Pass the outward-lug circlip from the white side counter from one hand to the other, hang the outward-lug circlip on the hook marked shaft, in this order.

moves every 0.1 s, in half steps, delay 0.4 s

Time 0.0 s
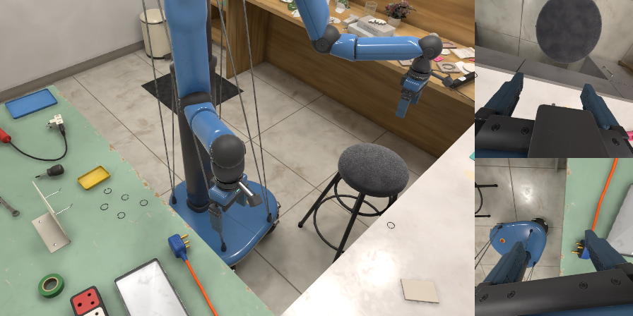C546 R502699391502600498443500418094e476663465 L655699509504600497567499574094e580652542

hold
B500501496
B500504487
B500507474
B500510461
B500513450
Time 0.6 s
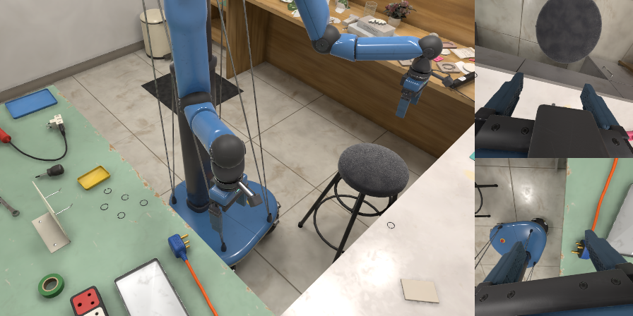C546 R502699391502600498442500418094e475663465 L655699509504600497567499574094e580652541

B501516441
B501518434
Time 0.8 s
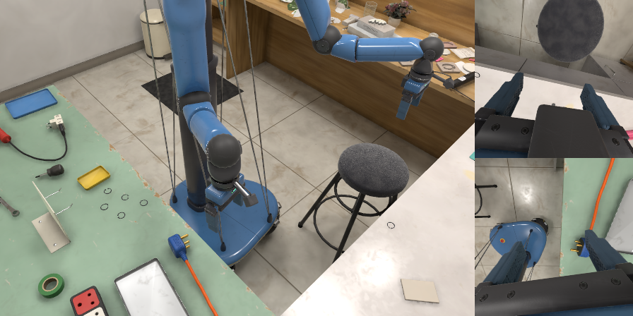C546 R497699392502600498439500420094e474663467 L655699503504600497570499572094e581652539

B501519430
B501519427
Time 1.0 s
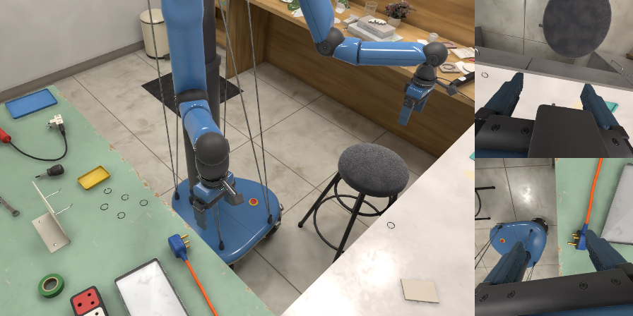C546 R489699394502600498434500425094e471663470 L655699493504600497575499566094e583652534

B501519427
B501518430
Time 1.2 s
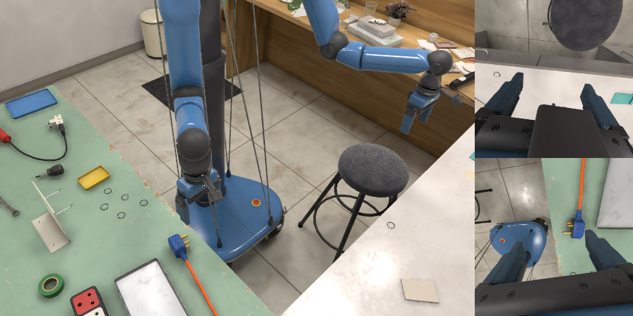C546 R477699398502600498426500432094e468663476 L653699480503600496581499558094e586652528

B501516436
B501515444
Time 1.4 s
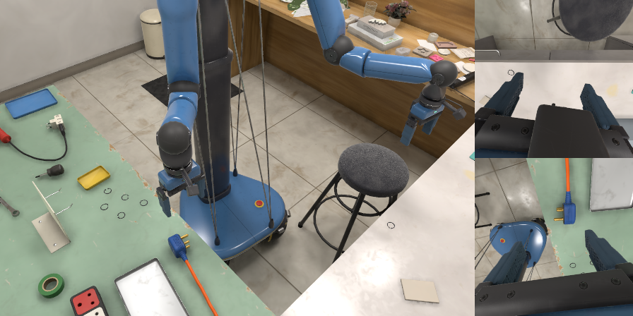C546 R466699404502600497419500441094e465663482 L649699465503600496588500548094e588652520

B501513454
B500509465
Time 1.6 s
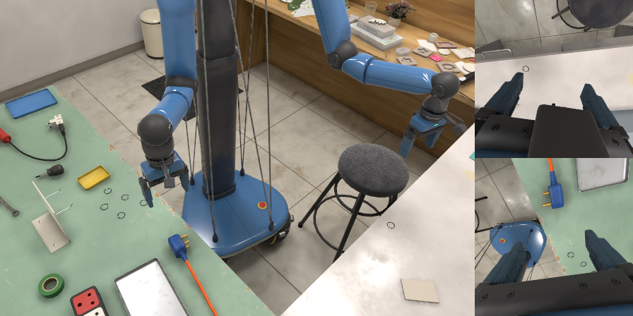C546 R455699410501600497413500450094e462663488 L644699451502600496592499539094e589652513

B500505477
B500503490
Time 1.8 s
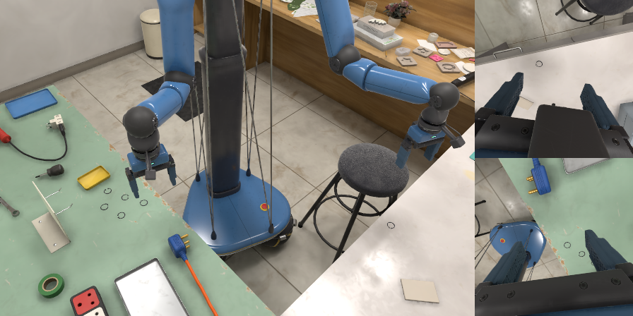C546 R446699416501600497409500458094e461663493 L638699440502600495595499530094e590652506

hold
hold
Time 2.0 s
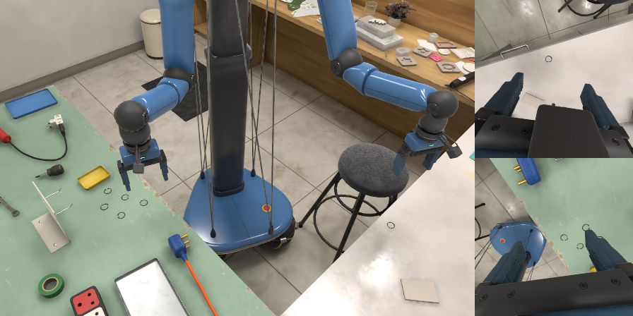C546 R441699421501600497407500464094e460663497 L634699433502600495597499525094e590652502

hold
R506498501499498498460 L500500500502506499460
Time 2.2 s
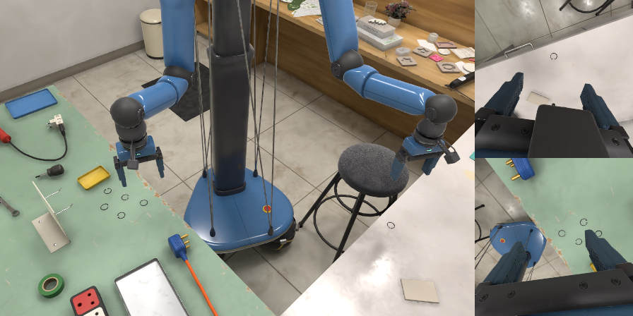C546 R440699422501600497406500465094e460663498 L633699431502600495597499523094e590652501

R512496499499498496460 L502500499502512499460
R519492499497496492460 L502500496502520496460
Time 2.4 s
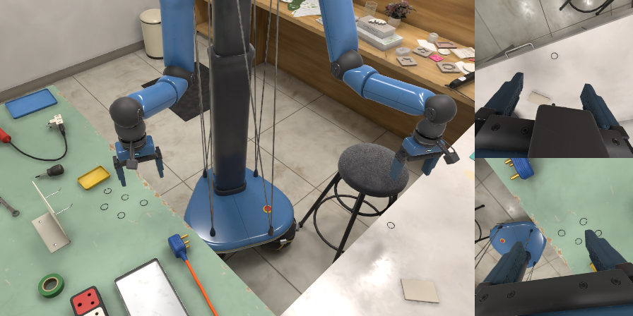C546 R440699422501600497406500465094e460663498 L633699431502600495597499523094e590652501

R525488497496494491460 L501498494502528493500
R529488499496492488460 L501498494502534493460
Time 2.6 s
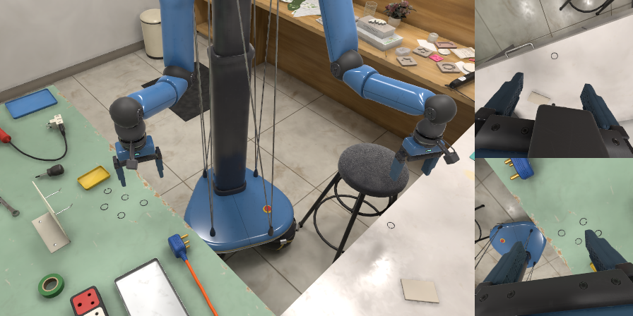C546 R440699422501600497406500465094e460663498 L633699431502600496598499521094e590652501

R530488497495492486460 L502500493504536492460
R532486499495492486471 L502500493505536494467
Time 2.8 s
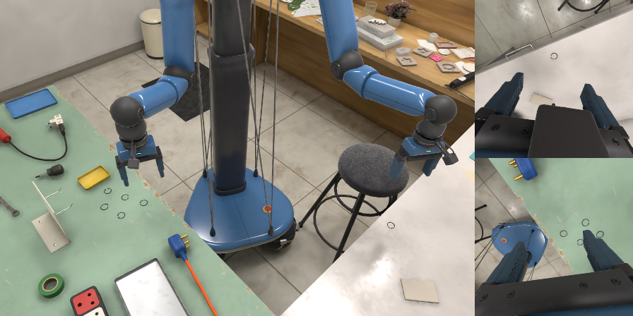C546 R442698422504600496407502464074e460663498 L633700431503600496599498514084e590651500

R533486498496492488500 L502500493505536494500
R532488496496490488500 L502502493502536493500
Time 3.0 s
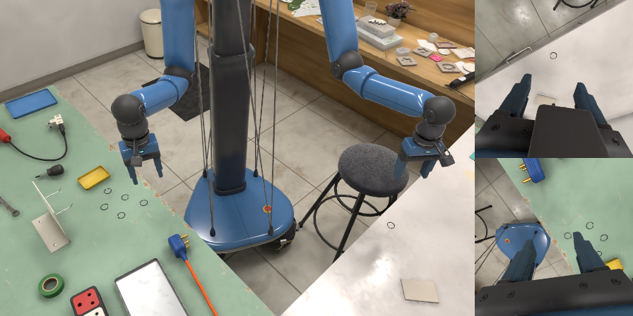C546 R445697421509599494408506461045e460663498 L633699430505600497600495501056e589651500

R532486496495490486500 L501502494502534493500
R530486498495492486500 L501500494505534494500
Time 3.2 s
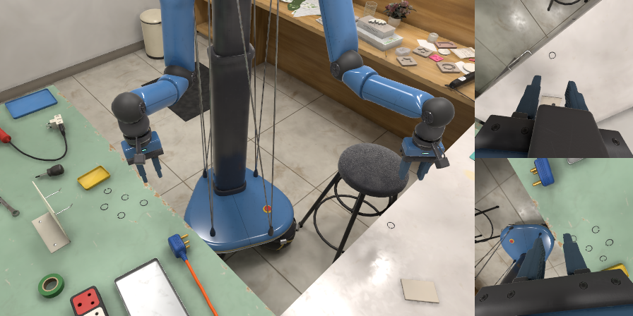C546 R449696421514599493410509458017e461663499 L634700429507600498599492486027e589651499

R530486498496492488500 L502500493505536494500
R530486498498492487500 L502502493504536492500
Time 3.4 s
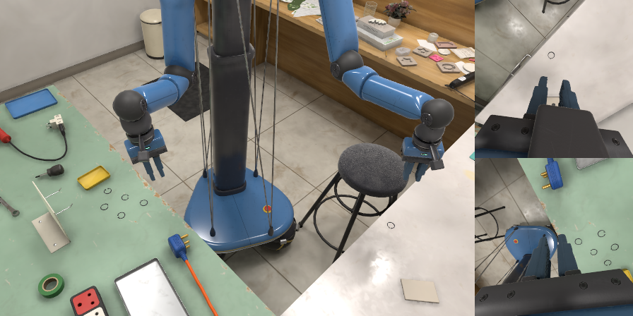C546 R453694421518598492412513454016e461663499 L634700428510600498596490473023e589651499

R532486499497492485500 L501504494504536492500
R532488499495492486500 L501502494502536493500
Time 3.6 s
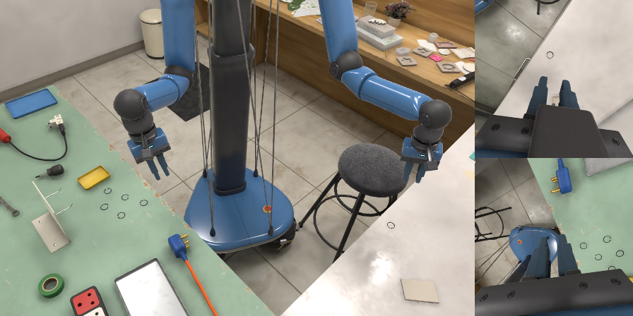C546 R456693421524597491414516451016e461663499 L634700428512599499591489460023e588651498

R532488499496492488500 L504502495502534493500
R532486499498492487500 L502502496505534494500
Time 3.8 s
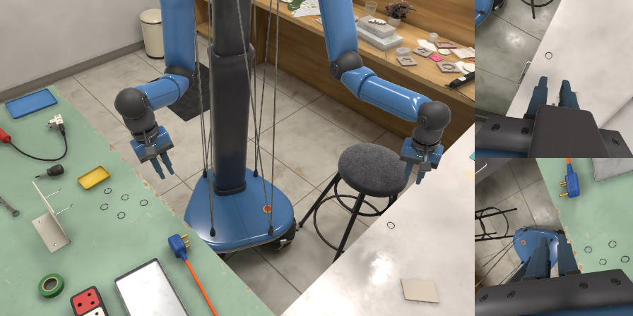C546 R460691420529595490417520448016e461663498 L634700427515599498584487447023e588651498

R530484498498492487500 L501502494505536494500
R530486498496492488500 L502502493504536492500
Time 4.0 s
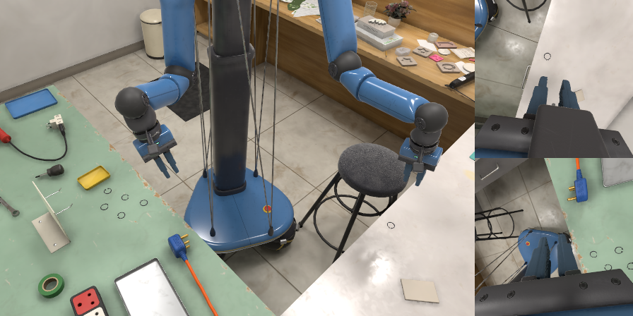C546 R463690420534594490420523445016e461663499 L634701426517599497575485436023e587651498

R532486499496492488500 L502504493504536492500
R532486499497492485500 L501504494504536495500
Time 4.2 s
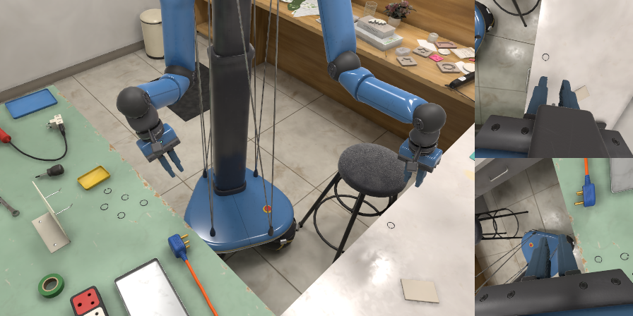C546 R467688420539592490422526443016e461663499 L635701426519598497566485426023e587651498

R532486499497492485500 L501504494504534495500
R532486499498492487500 L501504494504534492500
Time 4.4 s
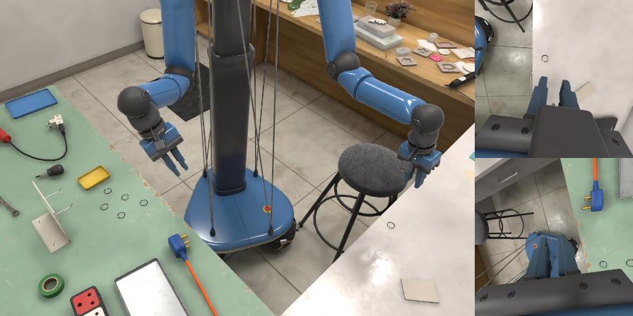C546 R470687420543590490426529440016e461663498 L635701425521598496554484417023e586651499

R532486499498492487500 L501504494504536492500
R530486500498490487500 L501504494504536495500
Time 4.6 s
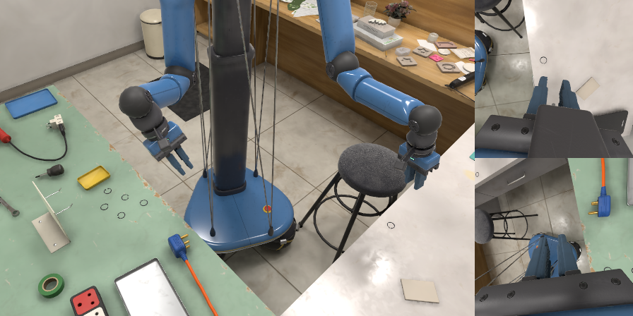C546 R474685419548587490429532437016e461663498 L635702424523597494541485410023e586652499

R530486500498490487500 L501504494502534493500
R530484498498492487500 L502504496504534492500
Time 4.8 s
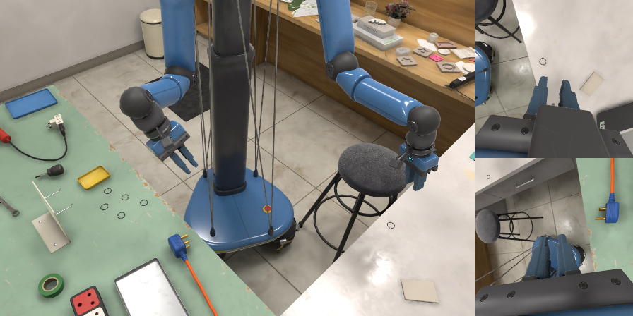C546 R477684419553585491433535435016e461663498 L635702424525597492529485405023e585652499

R530484498498492487500 L500506497505536494500
R530486500498492487500 L499506496505536494500
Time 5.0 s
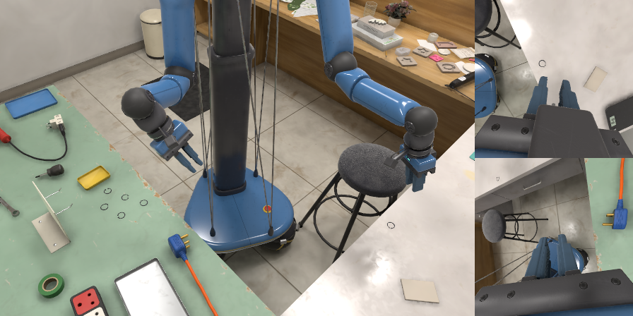C546 R481682419557582492437538432016e461663497 L635703423526596490514486402023e585653500

R530486500498492487500 L501506494502536493500
R532484499498492487500 L501506494502536493500
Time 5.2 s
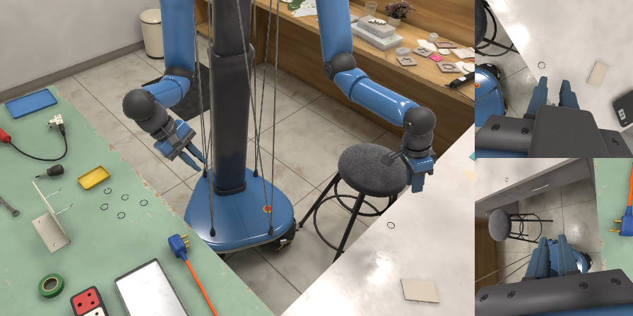C546 R484681419561579494441540430016e461663496 L635703422527595488501487401023e584653501

R532484499498492487500 L500506497504534492500
R530484500498492487500 L499506496504534492500
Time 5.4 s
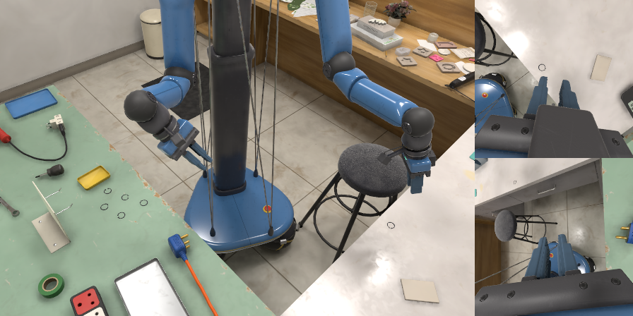C546 R488679419565575495446542427016e461663496 L635704422528595486487490401023e584653502

R530486500498492487500 L501506494505536494500
R527486500498492487500 L500506497504534495500
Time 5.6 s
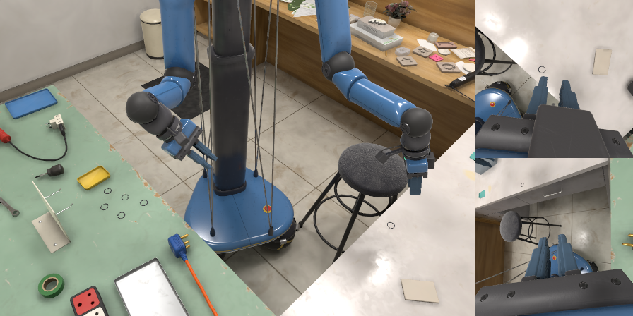C546 R491677419569572496450544425016e461663495 L636705421528594483472491404023e584654503

R526486501498492487500 L500506497504532495500
R520488500498494491500 L500506497502524496500
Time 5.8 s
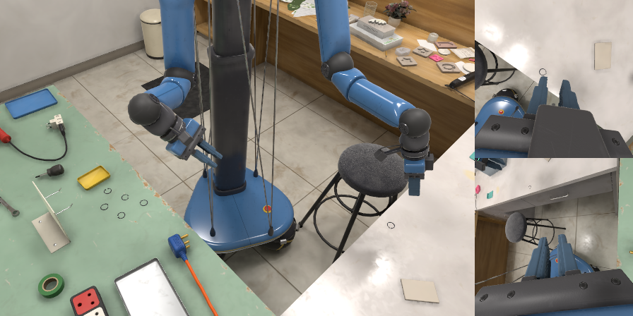C546 R495676419573569498455546424016e461663494 L635706421529594481460494409023e583654503

R513494501499496496500 L499502498500514497500
R506498501 L500500500500506497500
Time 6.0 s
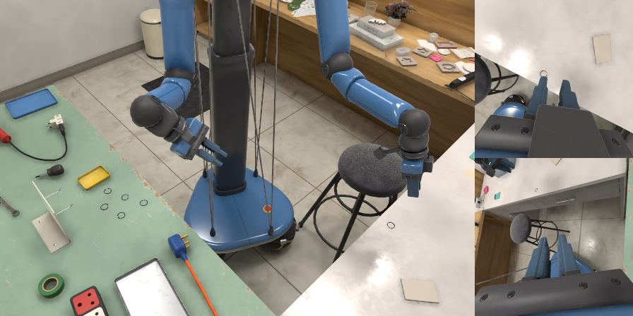C546 R498674419576565500459547422016e461663494 L636706420528594479448496415023e583655504

R502498499
L500500500500500500500
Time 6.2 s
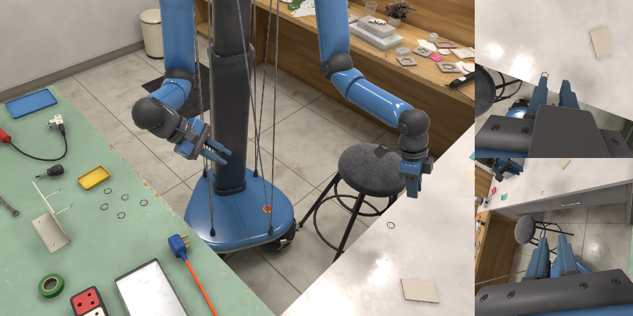C546 R500673419578562501463548421016e461663493 L636707420527593477439498421023e583655504

hold
hold
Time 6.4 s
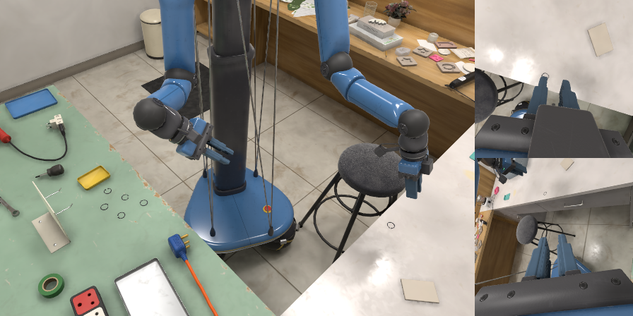C546 R501673419579561502464549420016e461663493 L636707420528593477437499422023e583655505

R498508501e498508501 L500506500e500506500
R498520501e500520500 L500518500e500520500
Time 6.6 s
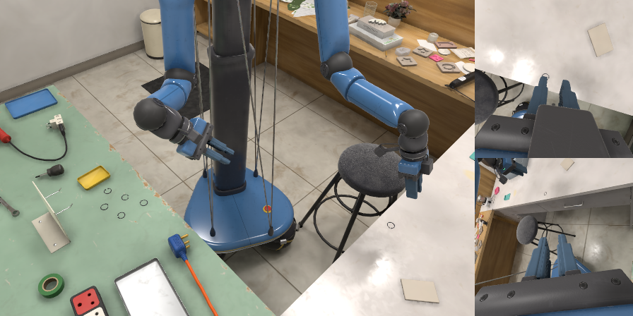C546 R501673419579561502464549420016e461663493 L636707420528593477437499422023e583655505

R500532500e500534500 L498530501e500532500
R500542500e500540500 L500542500e500540500
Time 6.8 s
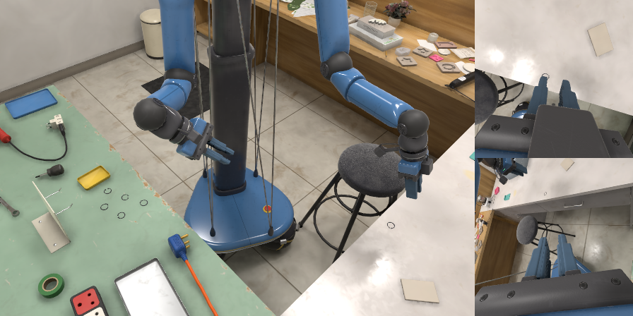C546 R501673419579561502464549420016e461663493 L636707420528593477437499422023e583655505

R500550500e500542503 L500552500e500542500
R500550500e500542503 L500550500e500540500
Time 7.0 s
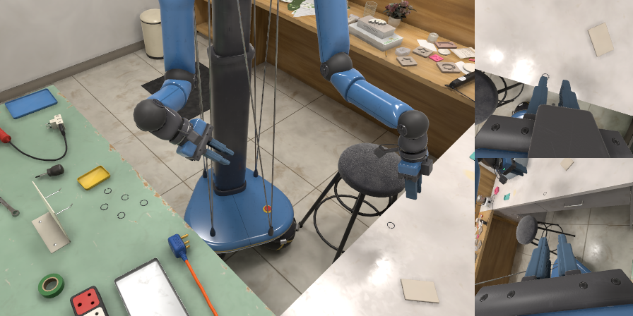C546 R501675419579561502464549420016e461665493 L636709420528593476437499422023e583657505

R500542500e501540502 L500542500e500540500
R500538500e500540500 L500538500e500540500
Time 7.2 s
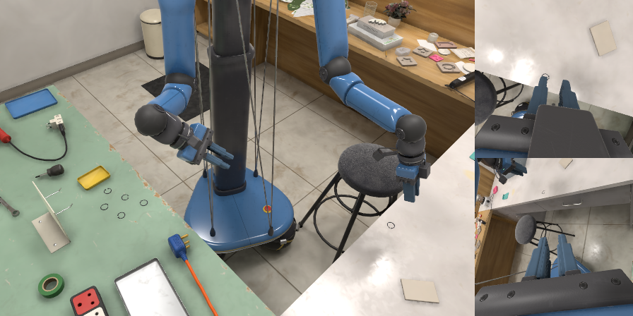C546 R501680419579561502464549420016e461669493 L636714420528593477437499422023e583661505

R500536500e500540500 L500536500e500540500
R500538500e500540500 L500538500e500540500
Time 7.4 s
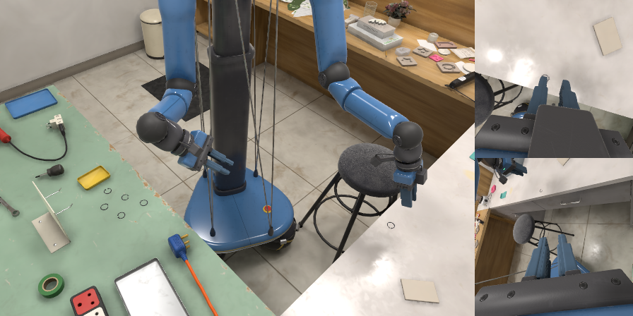C546 R501686419579561502464549420016e461674493 L636720420528593477437499422023e583666505

R498538501e500540500 L500538500e500540500
R500538500e500540500 L500538500e500540500
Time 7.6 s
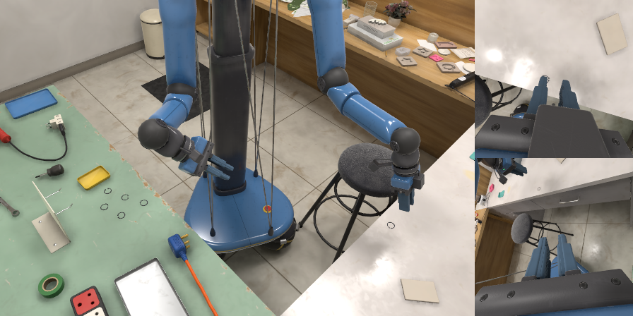C546 R501690419579561502464549420016e461678493 L636725420528593477437499422023e583671505

R500538500e500540500 L500538500e500540500
R500538500e500540500 L498538501e500540500
